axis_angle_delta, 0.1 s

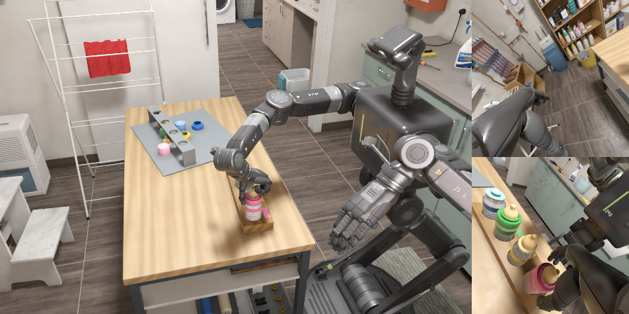R 474 -15 120, 0 1 -100, -91 -41 -1, 72, tips 13 3 124, 24 90 125, 6 90 125, -10 40 64, -21 39 57. L 350 397 316, 0 0 -100, -97 -25 0, 96, tips 15 12 123, 21 -106 124, 4 -106 125, -13 -107 122, -28 -104 102. Base. Camera 738 960 950, -17 -81 -55, -98 22 -2

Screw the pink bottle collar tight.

right position: 0.0 -0.1 0.1; rotation: -0.01 0.00 1.00 31.7; gripper: 7.0; thumb: 0.1 0.1 0.1; index: 0.0 -0.1 0.0; middle: 0.0 0.0 0.0; ring: 0.0 0.0 0.2; little: 0.1 0.0 0.2
left position: 0.0 0.0 0.0; rotation: -0.33 -0.95 0.02 0.1
base: 0.0 0.0 0.0
